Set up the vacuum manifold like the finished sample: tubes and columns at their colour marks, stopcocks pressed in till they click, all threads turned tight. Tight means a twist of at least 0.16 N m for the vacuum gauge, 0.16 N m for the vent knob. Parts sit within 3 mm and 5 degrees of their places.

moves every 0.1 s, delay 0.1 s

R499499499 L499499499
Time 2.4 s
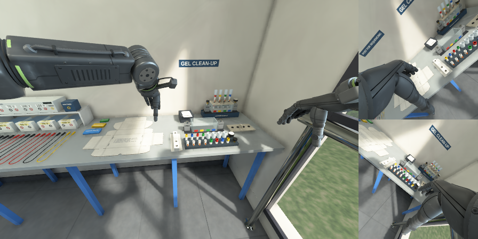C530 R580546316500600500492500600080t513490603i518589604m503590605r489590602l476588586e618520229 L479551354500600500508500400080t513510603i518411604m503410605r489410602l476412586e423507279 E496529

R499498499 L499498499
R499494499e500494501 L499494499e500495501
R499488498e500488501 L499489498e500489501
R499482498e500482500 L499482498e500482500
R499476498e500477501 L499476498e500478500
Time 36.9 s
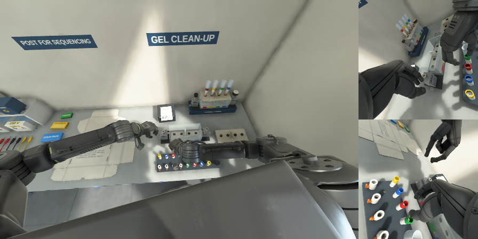C556 R493660304500600500437500578027t513519604i520559605m505560605r491534555l482533550e584607287 L462642320501600503441503419012t512473605i520448605m506449605r492466555l482467549e387580259 E486556

L458492482498476501500l501500501
L457492482498476501500
L457492482499476500500e483488468
L457492482499476500500
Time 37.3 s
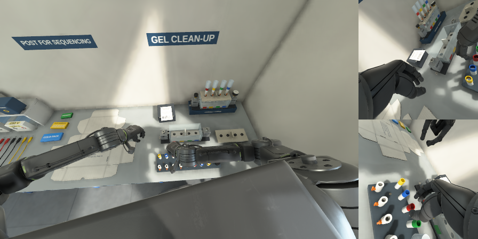C556 R492661302500600500437500578027t513519604i520559605m505560605r491534555l482533550e582608286 L447639314500600501467501406012t512473605i520448605m506449605r492466555l482467550e380578246 E486556

L458492482499477500500
L462494484499480500500
L469497487499485501500
L481499491
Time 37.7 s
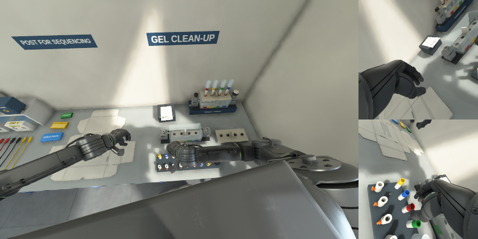C556 R492661302500600500437500578027t513519604i520559605m505560605r491534555l482533550e582608286 L433637308501600500491500400012t512473605i520448605m506449605r492466555l482467550e376573236 E486556

hold
L498499498500499500500
hold
hold
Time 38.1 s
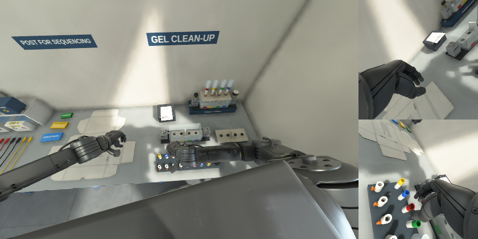C556 R492661302500600500437500578027t513519604i520559605m505560605r491534555l482533550e582608286 L431637307500600500494500400012t512473605i520448605m506449605r492466555l482467550e376572235 E486556

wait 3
R502500500 L502500500
hold
hold
R501500499
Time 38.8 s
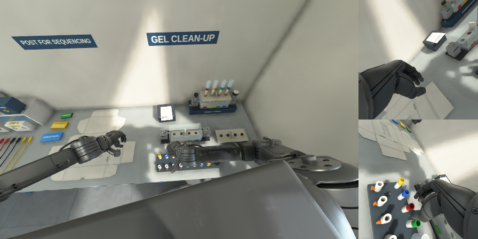C556 R492661303500600500437500578027t513519604i520559605m505560605r491534555l482533550e583608286 L431637307500600500494500400012t512473605i520448605m506449605r492466555l482467550e376572235 E486556

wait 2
R501505499t500505500i500496500m500496500
R501511499501501500500
R501515498i500496500m500496500
R500514498t500504500i500496500m500496500
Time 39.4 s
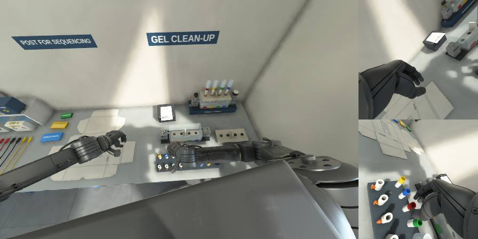C556 R492664303500600500437500578020t513523604i520556605m505556605r491534555l482533550e582609285 L431637307500600500494500400012t512473605i520448605m506449605r492466555l482467550e376572235 E486556

R501509499t500503500i500496500m500496500
R501504499t500503500i500496500m500496500
Rt500503500i500496500m500496500
Rt500504500i500496500m500496500
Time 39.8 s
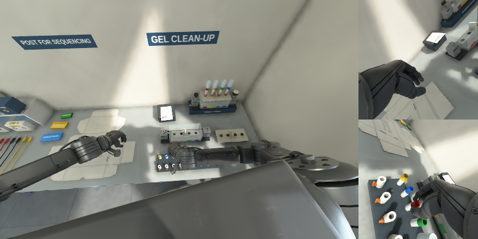C556 R492667302500600500438500578012t513526604i520551605m505552605r491534555l482533550e582610284 L431637307500600500494500400012t512473605i520448605m506449605r492466555l482467550e376572235 E486556

Rt500499500i500499500m500498500
R500497500t500504499i500499499m500499499l501500499
R500485500t500508498i499498499m500498499r500500497l501500498
R500469501e503492510
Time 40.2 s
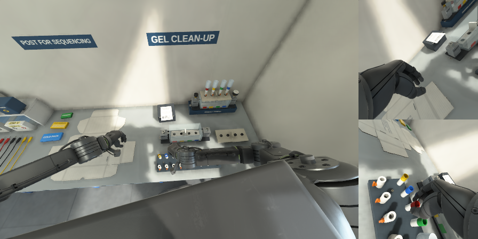C556 R492665302500600501438500578011t513527604i520550605m505551605r491534555l482533550e582610284 L431637307500600500494500400012t512473605i520448605m506449605r492466555l482467550e376572235 E486556

R501453506500502500500i499496499m500497499l501500498e502488515
R501446515500506500500m500496498r500500498l500500498e500487519
R502453532500512500500r500500498
R502465548501517500500t501507498r500500498l500500498
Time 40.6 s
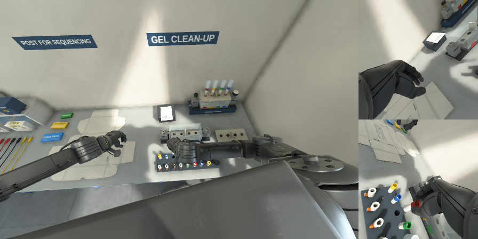C556 R492649308500600500443500582010t513528604i519550605m506551605r492534552l482533547e582606290 L431637307500600500494500400012t512473605i520448605m506449605r492466555l482467550e376572235 E486556

R502479560501520500500
R502490564501521500500i500496499r500501498l501501498
R501506559501519501500e483498513
R502519550501517501500
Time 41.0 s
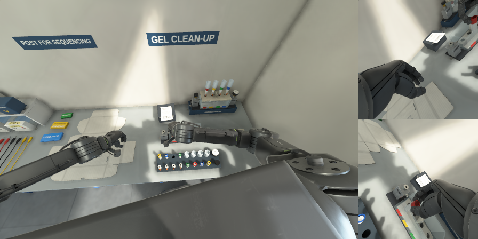C556 R493644326500600501461499592010t513528604i520550605m506550605r492534550l482533545e578605294 L431637307500600500494500400012t512473605i520448605m506449605r492466555l482467550e376572235 E486556

R502528532501511500500
R502528516t500507498m499497499r500501499l500501499
R501523505
R501517501
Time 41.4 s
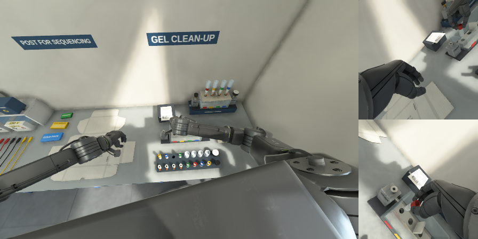C556 R493653337500600501473499596010t513528604i520550605m505550605r492535549l482534544e574605295 L431637307500600500494500400012t512473605i520448605m506449605r492466555l482467550e376572234 E486556

hold
R501504499
hold
hold
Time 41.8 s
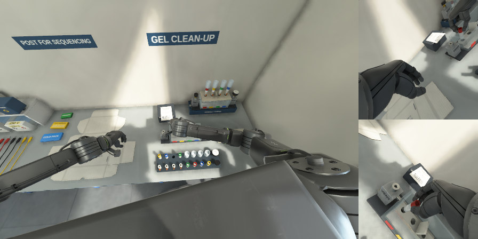C556 R493656337500600502473499596010t513528604i520550605m505550605r492536548l482535544e573607295 L431637307500600500494500400012t512473605i520448605m506449605r492466555l482467550e376572235 E486556

hold
R501500499500500501500
R500502498500500502500
R500504498499500503500
R500505498
R501506499
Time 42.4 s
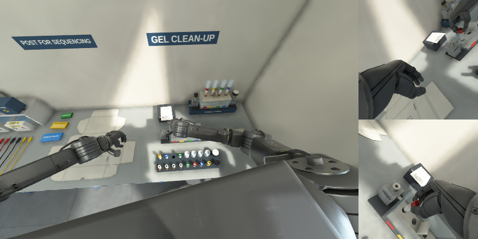C556 R493657337498600501473498596010t513528604i520550605m505550605r492536548l482535544e574607294 L431637307500600500494500400012t512473605i520448605m506449605r492466555l482467550e376572235 E486556

R501507499
R501507499
R501507499
R501506499
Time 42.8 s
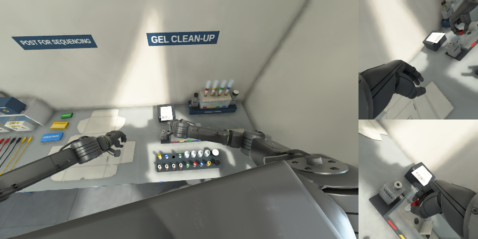C556 R493660337497600501473499596010t513528604i520550605m505550605r492536548l482535544e573608293 L431637307500600500494500400012t512473605i520448605m506449605r492466555l482467550e376572235 E486556

R501506499
R501506499
R501507499
R501507499
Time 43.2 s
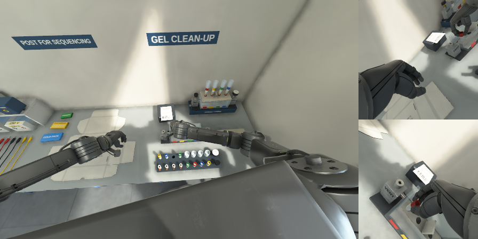C556 R493662337497600501473499596010t513528604i520550605m505550605r492536548l482535544e573608293 L431637307500600500494500400012t512473605i520448605m506449605r492466555l482467550e376572235 E486556

R501507499
R501506499
hold
hold
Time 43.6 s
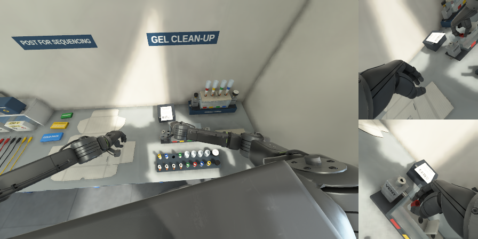C556 R493664337497600501473499596009t513528604i520550605m505550605r492536548l482535544e573609292 L431637307500600500494500400012t512473605i520448605m506449605r492466555l482467550e376572235 E486556

hold
Rt500503499i499498499m500499500
R500500499t500499500i500501500m500501500
hold
R501497499t500498500i500502500m500502500
R501486499t500498500i500502500m500502500e502495506
R500474497t500497500i500504500m500504500e504492508
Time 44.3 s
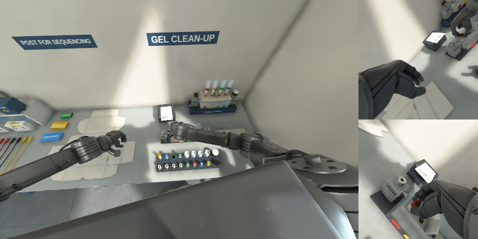C556 R493664337497600501473499596013t513526604i520552605m505552605r492536548l482535544e573609292 L431637307500600500494500400012t512473605i520448605m506449605r492466555l482467550e376572235 E486556

R494466488500497500500t500494500i500507500m500507500r500500502l500499501
R487467476500493499500t500494500r500500503l500500503
R479481462500488499500r500500503l500499503
R474497453500485499500i500502500r500498505
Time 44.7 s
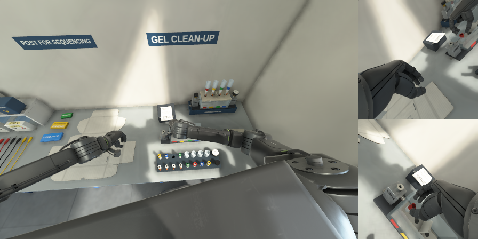C556 R490654332498600501468499595025t512520604i520558605m505559605r492535551l482534546e573607294 L431637307500600500494500400012t512473605i520448605m506449605r492466555l482467550e376572235 E486556

R472509448500483499500r500498503l500500501
R472515447500482499500m501500500r500499503l500500501e484511492
R473515449499482499500l500500501
R475515453499484499500l500500501
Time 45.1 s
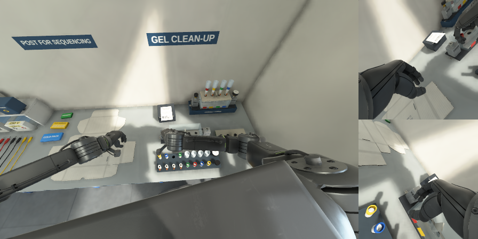C556 R481656317499600501452499588028t512519604i520560605m505559605r492534554l482534547e569610291 L431637307500600500494500400012t512473605i520448605m506449605r492466555l482467550e376572235 E486556

R480513462500488499500r500500501l500500501
R485511471500492500500l500500501
R492507483
Rl501499502
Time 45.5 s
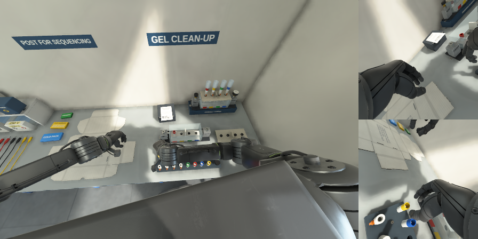C556 R473661302500600501438500579028t512519604i520560605m506559605r492534556l482534549e564614288 L431637307500600500494500400012t512473605i520448605m506449605r492466555l482467550e376572235 E486556

hold
Rl500499501
hold
hold
R501505499500499500500t500505500i500495500m500496500
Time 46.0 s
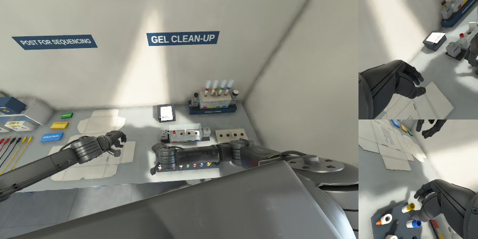C556 R472662301500600500438500578028t512519604i520560605m506559605r492534556l482533550e563614288 L431637307500600500494500400012t512473605i520448605m506449605r492466555l482467550e376572235 E486556

R502510499
R502514499t500505500i500495500m500496500
R502513499t500504500i500495500m500495500
R501508499t500504500i500495500
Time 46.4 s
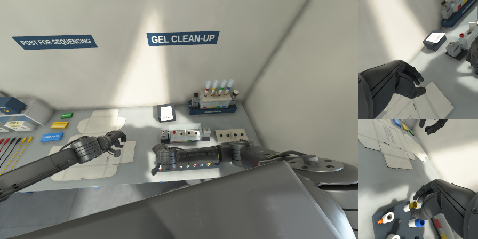C556 R473666301500600500437500578017t513524604i520554605m506555605r492534556l482533550e563615287 L431637307500600500494500400012t512473605i520448605m506449605r492466555l482467550e376572235 E486556

R501504500t500504500i500495500m500495500
Rt500504500i500495500m500495500
Rt500499500i500498500m500495500
Rt500504498i499498499m499499499r500500499
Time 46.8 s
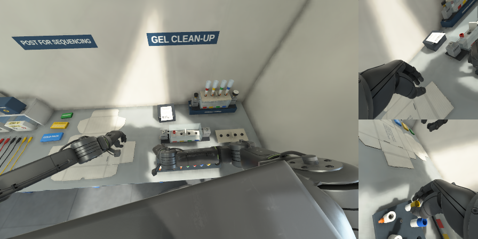C556 R473667301500600500437500578011t512526605i520550606m506550605r492534556l482533550e563615286 L431637307500600500494500400012t512473605i520448605m506449605r492466555l482467550e376572235 E486556

R501497499t501509497i499497498m499499498r500500497l501500498
R501484499t501508498i499499499m500501499e501496507
R501469500i500498500m500499500e501493511
R505458504500501500500t500505499i499497499m500498499r500500498l500500498e503491514
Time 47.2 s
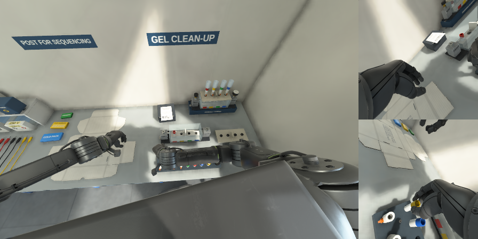C556 R473664301500600500437500578010t513528604i520550605m505551605r492534553l482533548e563615287 L431637307500600500494500400012t512473605i520448605m506449605r492466555l482467550e376572235 E486556

R508454508500502500500i499495499m500496499r500500498e504485520
R515456516500505500500t500506498r500500498l500500498e507468540
R526466529500510500500r500500498e516458545
R537476542500514500500l501501498e526459536
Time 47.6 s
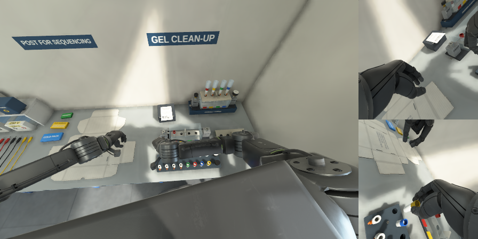C556 R477648306500600501441499581010t512528604i520550606m505551605r492534551l482533546e567605299 L431637307500600500494500400012t512473605i520448605m506449605r492466555l482467550e376572235 E486556

R544486550500516500500r500501498e534468519
R546491552501516500500l500501499
R547494553501517500500
R544500551501516500500
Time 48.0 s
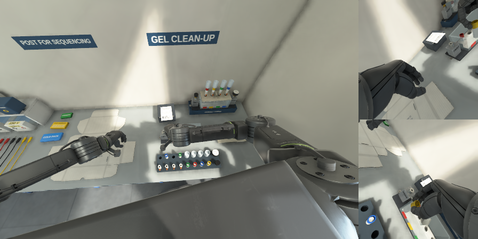C556 R492644324500600501458499591010t512528604i520550606m505551605r492534549l482534545e578596303 L431637307500600500494500400012t512473605i520448605m506449605r492466555l482467550e376572235 E486556

R539513545501515500500
R531524535501511500500r499501499l500501499
R520530521e505502495
R510527510501503500500
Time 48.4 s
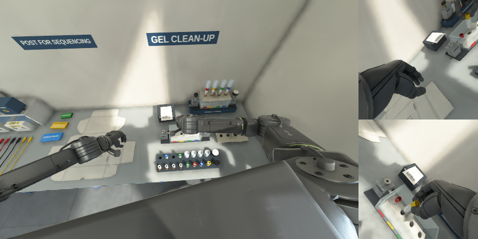C556 R502649336500600501471499596010t512528604i520550606m505551605r492535549l482534544e584594301 L431637307500600500494500400012t512473605i520448605m506449605r492466555l482467550e376572235 E486556

R503521502
R501514499
hold
R501502499500500500500
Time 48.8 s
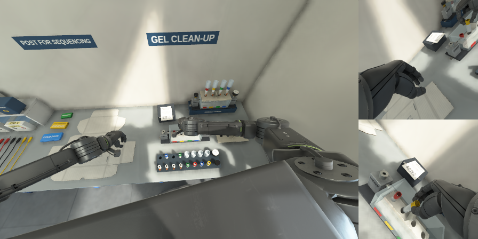C556 R504656338500600502472498596010t512528604i520550606m505551605r491535548l482535544e584596300 L431637307500600500494500400012t512473605i520448605m506449605r492466555l482467550e376572235 E486556

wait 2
R500500499
R500501499501500501500
R500503498502500503500
R501504498
